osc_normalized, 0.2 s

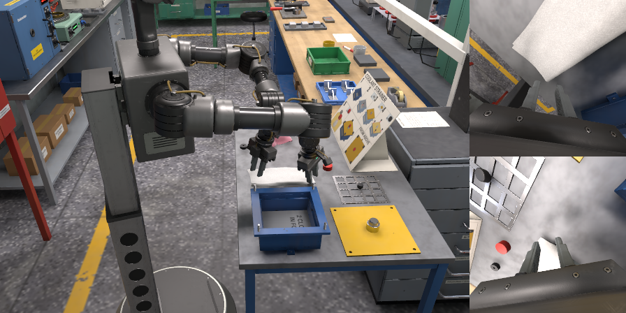R 581 -102 903, 21 11 -97, -82 -53 -23, 31. L 388 -17 919, -20 5 -98, 34 -93 -12, 31. Base. Camera -50 -1238 1814, 23 81 -54, 96 -29 -3

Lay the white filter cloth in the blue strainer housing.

[-0.053, -0.020, 0.097, 0.072, 0.176, -0.547, 0.41, 0.106, 0.149, 0.055, -0.058, -0.054, 0.585, 0.44, 0.000, 0.000, 0.000]
